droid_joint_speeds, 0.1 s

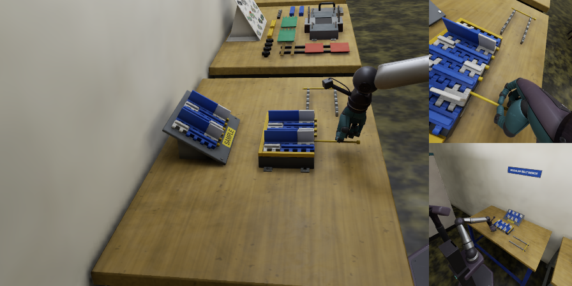R joints -73 47 -78 102 33 57 88, 522 104 37, 28 33 -90, -3 -94 -35, 0, tips 17 37 106, 21 53 108, 7 44 67, -10 41 60, -22 40 54. Torso joints 531. Base. Camera 595 1514 766, 20 -87 -45, -98 -18 -8

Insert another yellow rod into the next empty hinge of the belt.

[0.45, 0.18, 0.23, -0.49, 0.07, 0.14, 0.01, 1.00, 0.000, 0.000, 0.000, 0.000, 0.000, 0.000, 0.000, -0.008, -0.014, 0.000, 0.002, -0.015, 0.000, 0.000, 0.000, 0.000, 0.000, 0.000, 0.00]
